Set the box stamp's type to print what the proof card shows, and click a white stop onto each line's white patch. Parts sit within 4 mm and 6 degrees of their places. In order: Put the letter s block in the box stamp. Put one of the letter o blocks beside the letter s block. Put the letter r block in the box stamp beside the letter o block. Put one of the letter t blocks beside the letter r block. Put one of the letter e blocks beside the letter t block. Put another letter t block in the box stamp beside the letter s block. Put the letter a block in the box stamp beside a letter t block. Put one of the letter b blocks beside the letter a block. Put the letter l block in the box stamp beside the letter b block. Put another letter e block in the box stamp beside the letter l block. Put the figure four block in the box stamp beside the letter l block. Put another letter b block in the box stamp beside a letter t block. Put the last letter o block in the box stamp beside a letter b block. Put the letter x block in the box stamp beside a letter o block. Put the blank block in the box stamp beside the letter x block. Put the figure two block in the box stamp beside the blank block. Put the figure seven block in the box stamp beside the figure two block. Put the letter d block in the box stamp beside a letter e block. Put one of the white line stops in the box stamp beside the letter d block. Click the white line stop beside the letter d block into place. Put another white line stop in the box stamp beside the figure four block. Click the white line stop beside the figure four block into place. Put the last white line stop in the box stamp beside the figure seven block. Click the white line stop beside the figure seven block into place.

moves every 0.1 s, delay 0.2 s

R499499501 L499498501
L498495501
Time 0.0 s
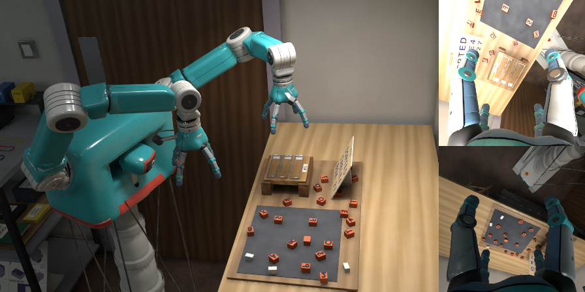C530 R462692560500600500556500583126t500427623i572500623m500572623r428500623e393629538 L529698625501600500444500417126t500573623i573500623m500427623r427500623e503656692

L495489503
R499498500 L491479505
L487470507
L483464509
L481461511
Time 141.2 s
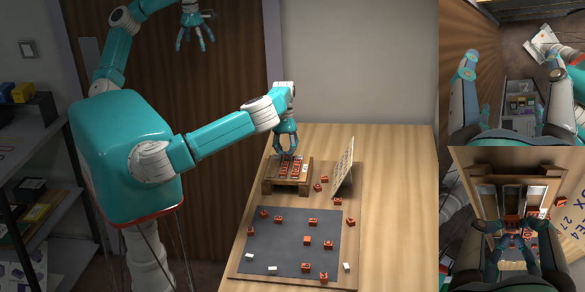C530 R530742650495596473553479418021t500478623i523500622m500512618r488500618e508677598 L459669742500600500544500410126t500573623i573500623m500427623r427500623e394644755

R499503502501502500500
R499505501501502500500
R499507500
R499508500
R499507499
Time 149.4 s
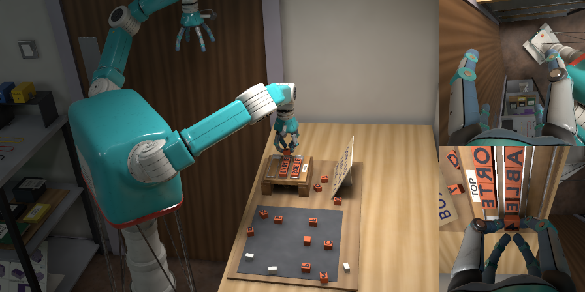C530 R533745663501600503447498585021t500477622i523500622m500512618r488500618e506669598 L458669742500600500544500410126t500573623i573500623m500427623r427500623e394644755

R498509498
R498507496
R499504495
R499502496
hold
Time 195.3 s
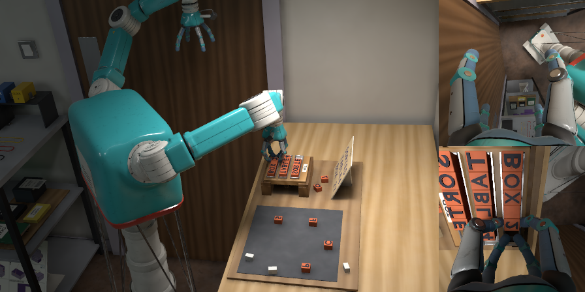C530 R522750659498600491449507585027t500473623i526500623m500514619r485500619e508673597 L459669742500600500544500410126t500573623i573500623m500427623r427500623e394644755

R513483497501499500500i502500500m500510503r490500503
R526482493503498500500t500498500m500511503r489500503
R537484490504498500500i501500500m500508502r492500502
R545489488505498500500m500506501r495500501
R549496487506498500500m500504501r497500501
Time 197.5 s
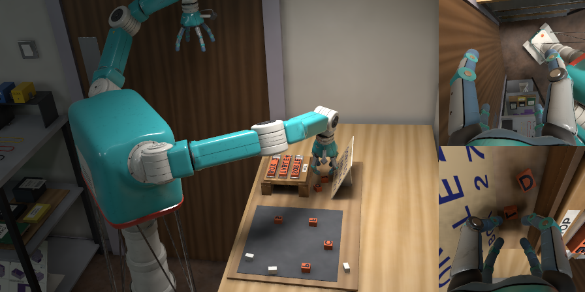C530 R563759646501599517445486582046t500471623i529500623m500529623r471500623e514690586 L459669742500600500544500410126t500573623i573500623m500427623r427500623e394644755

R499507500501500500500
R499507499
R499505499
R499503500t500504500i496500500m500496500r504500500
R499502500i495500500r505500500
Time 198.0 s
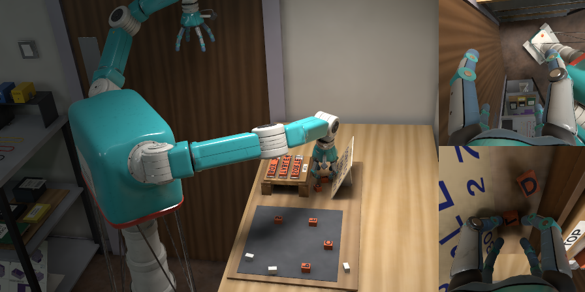C530 R563763646501598518445485582046t500471623i529500623m500529623r471500623e514692586 L459669742500600500544500410126t500573623i573500623m500427623r427500623e394644755

Rt500504500m500495500r505500500
Rt500504500i495500500m500495500r505500500
Rt500504500i495500500m500495500r504500500
Rt500502499i496500499m500497499r504500499
Rt500505498i492500497m500493497r507500497
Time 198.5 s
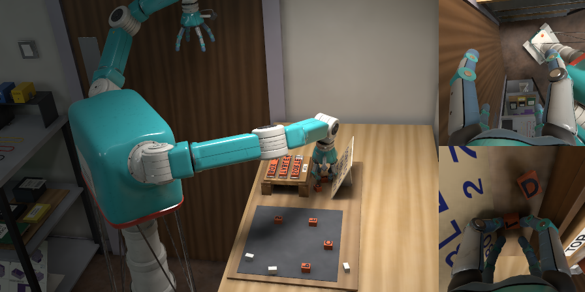C530 R563764646501598518445485582035t500475623i525500623m500523623r477500623e514693586 L459669742500600500544500410126t500573623i573500623m500427623r427500623e394644755

Rt500508496i487500494m500490495r511500494
hold
Rt500510496i488500495m500493497r508500497
Rt500509497r504500500
Rm500498500r502500500
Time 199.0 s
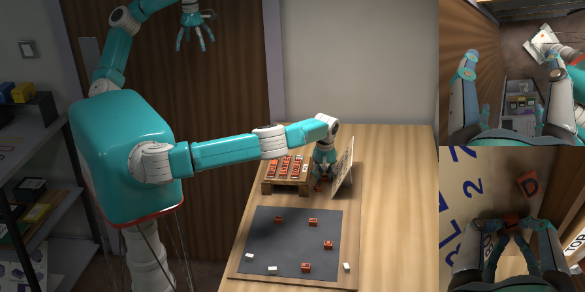C530 R563764646501598518445485582023t500476622i522500622m500513618r488500618e514693586 L459669742500600500544500410126t500573623i573500623m500427623r427500623e394644755

hold
hold
R500496500499500499500
R500492500
R500488500
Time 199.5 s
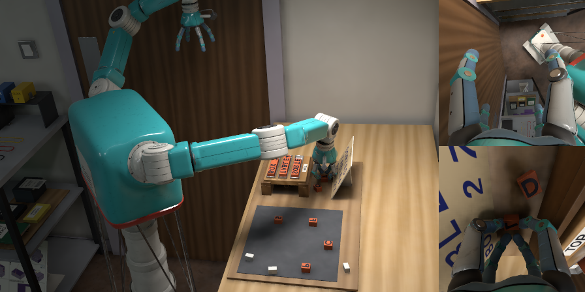C530 R563764646501598517445486582021t500477623i522500622m500511618r490500618e513693586 L459669742500600500544500410126t500573623i573500623m500427623r427500623e394644755

R500485500
R499476502499499500500
R497467505499497500500
R487462510499498500500
R475463513498500500500
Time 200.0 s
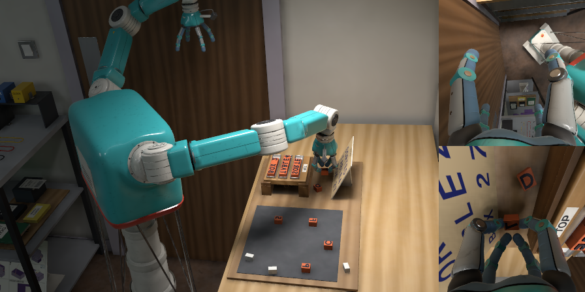C530 R563755647501599516444487582021t500477623i522500622m500511618r490500618e513689587 L459669742500600500544500410126t500573623i573500623m500427623r427500623e394644755

R463468516498503500500
R455474518498504500500e494469499
R449482518499505500500i489499496
R447491518500506500500
R450499515500506500500
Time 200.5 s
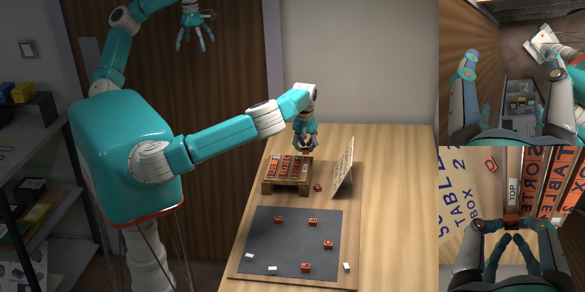C530 R546739656502599513446490584021t500477623i522500622m500511618r490500618e511675586 L459669742500600500544500410126t500573623i573500623m500427623r427500623e394644755

R457504512500505500500i489499496
R470510508501503500500i489499496
R483512504i488499496
R493508501i488499496
Ri488498496
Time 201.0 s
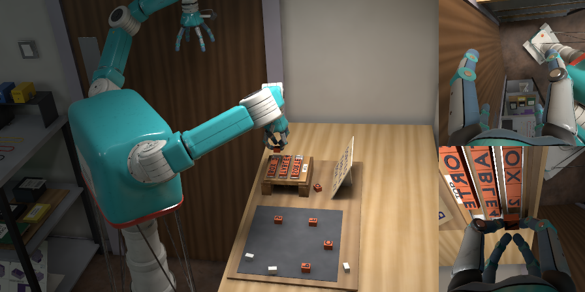C530 R524741664504599514453490588021t500477623i522500622m500511618r490500618e509667589 L458669742500600500544500410126t500573623i573500623m500427623r427500623e394644755

Ri489498495
Ri489498495
R500498499500500499500i489498495
Ri489498496
Ri489498496
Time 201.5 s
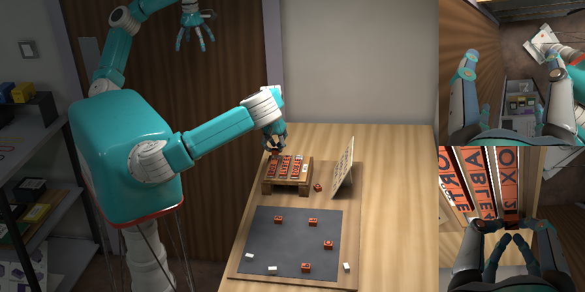C530 R523743664504599514453489588021t500477623i522500622m500511618r490500618e509668589 L458669742500600500544500410126t500573623i573500623m500427623r427500623e394644755

R499499500i489498496
Ri489498496
R500502499501501500500i489498496
R500506499i489498496
R500509499i489498495
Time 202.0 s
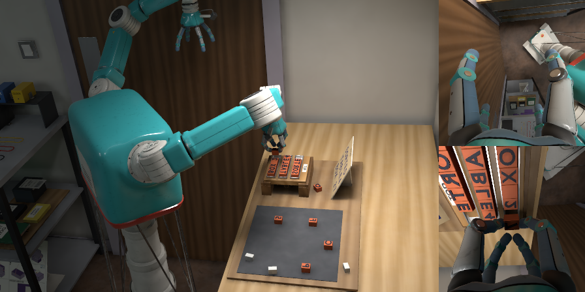C530 R524743664505599514454489588021t500477623i522500623m500511618r490500618e509668589 L458669742500600500544500410126t500573623i573500623m500427623r427500623e394644755

R499509500i489498495
R499507499i489498495
R499506498i489498496
R499504497i489498496
R499502498i489498496
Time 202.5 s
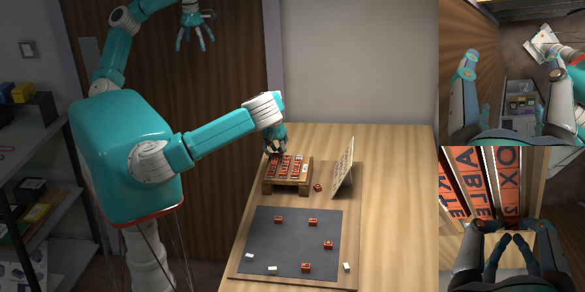C530 R524748664505599515454489588021t500477623i522500622m500511618r490500618e510670589 L458669742500600500544500410126t500573623i573500623m500427623r427500623e394644755

Rt500509496i489498496
R499499499i489497496
Ri489497496
Ri489497496
Rt500507497i491498497
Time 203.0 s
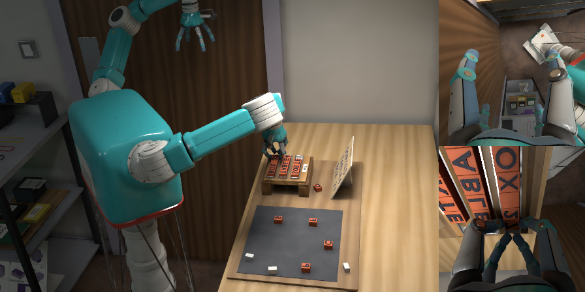C530 R524749664505599515454489588021t500477622i523500623m500511618r490500618e510671589 L459669742500600500544500410126t500573623i573500623m500427623r427500623e394644755

R500498500t500502499i497499499
Rt500499500i501500500m500501500r499500500
Rt500498500i502500500m500502500r498500500
Rt500497500i503500500m500504501r496500501
R499496500t500497500i503500500m500504501r496500501
R499494500
R499490500m500502500r498500500
R500486498500498499500m500508502r491500502
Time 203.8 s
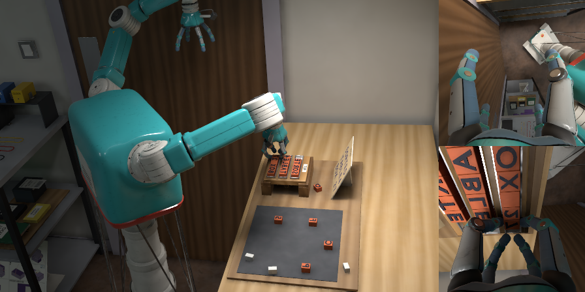C530 R524749664505599515454489588028t500473623i526500623m500514619r487500618e510671589 L459669742500600500544500410126t500573623i573500623m500427623r427500623e394644755

R503481490499485499500i501500500m500510503r489500503
R507479480497470498500m500510503r489500504
R510482468495458497500m500507502r492500503
R513487458495450497500
R516494449495446497500m500503501r497500501
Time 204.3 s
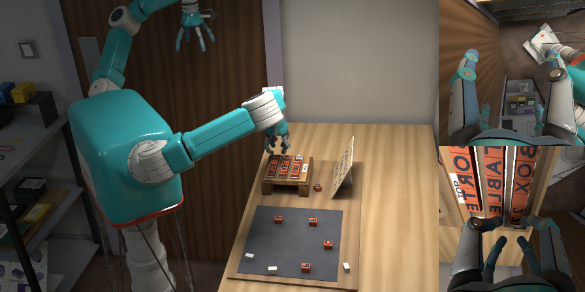C530 R526740658503599513429493570039t500472623i528500623m500524622r476500622e510668581 L459669742500600500544500410126t500573623i573500623m500427623r427500623e394644755

R517500444495445498500
R518505442495445499500
R519509442495445500500
R519514446495446501500e498508468
R519519451495446501500
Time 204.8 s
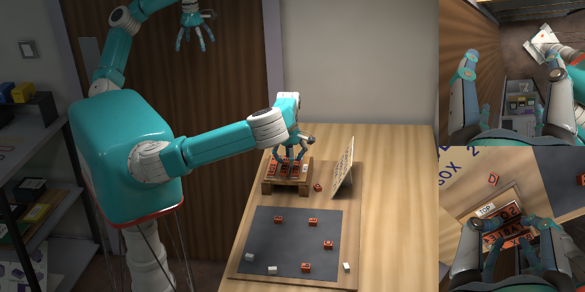C530 R533740631499600504401499487042t500472623i528500623m500528623r472500623e512670562 L459669742500600500544500410126t500573623i573500623m500427623r427500623e394644755

R517521459495448502500
R515520468496454503500
R511515478497464502500
R507510486498476501500
R502505493499487501500
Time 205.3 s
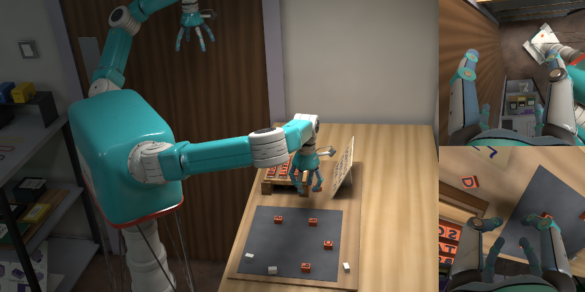C530 R543751605496600492460491409043t500472623i528500623m500528623r472500623e511678548 L459669742500600500544500410126t500573623i573500623m500427623r427500623e394644755

R500501498
hold
hold
hold
hold
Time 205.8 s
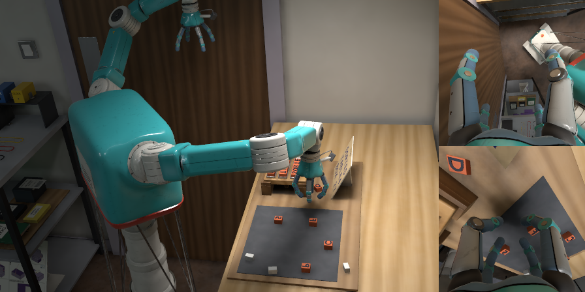C530 R544753602497599490476489404043t500472623i528500623m500528623r472500623e511679548 L458669742500600500544500410126t500573623i573500623m500427623r427500623e394644755

Rt500496501i504500501m500504501r495500501
Rt500475504i525500504m500525504r475500504
Rt500446495i554500495m500554495r446500495
Rt500435481i568500479m500568479r433500479
Rt500448473i556500471m500556471r444500471
Rt500471478i532500476m500532476
hold
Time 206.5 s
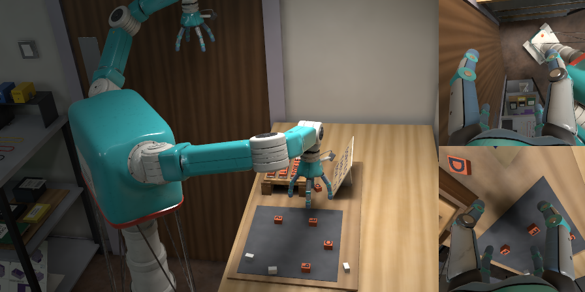C530 R544753602497599490476489404126t500414616i584500618m500584618r416500618e511679548 L458669742500600500544500410126t500573623i573500623m500427623r427500623e394644755

hold
hold
R501509499500503500500
R502519499501504499500
R500521499501501499500
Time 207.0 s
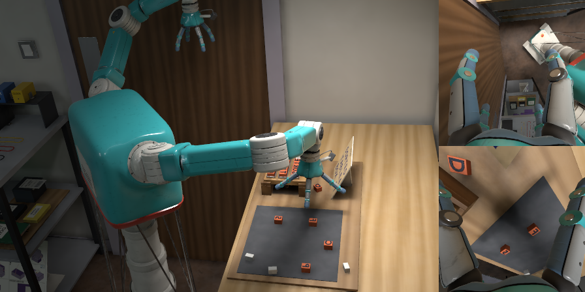C530 R544753602497599490476489404126t500396600i602500602m500602602r396500600e511679548 L459669742500600500544500410126t500573623i573500623m500427623r427500623e394644755

R497517500500497500500
R496509500
hold
hold
hold
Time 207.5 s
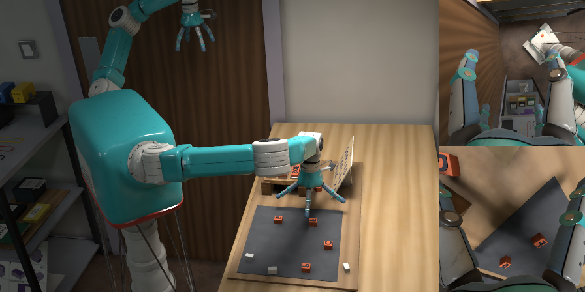C530 R544763602497599490475490404126t500396600i602500602m500603602r396500600e512683549 L458669742500600500544500410126t500573623i573500623m500427623r427500623e394644755

R500498500500499500500
hold
hold
hold
R499501500
R500503500
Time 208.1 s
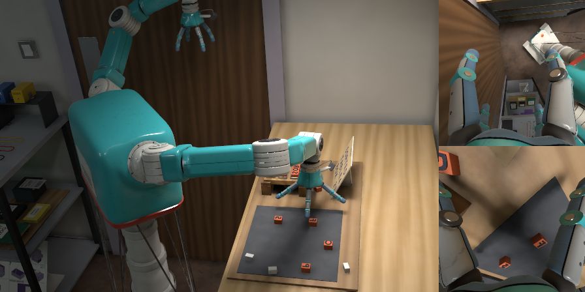C530 R544763602497599490476490403126t500396600i603500602m500603602r396500600e512683549 L459669742500600500544500410126t500573623i573500623m500427623r427500623e394644755

R500505499
R500507499500499499500
R500508499
R499507499500500500500
R499505499
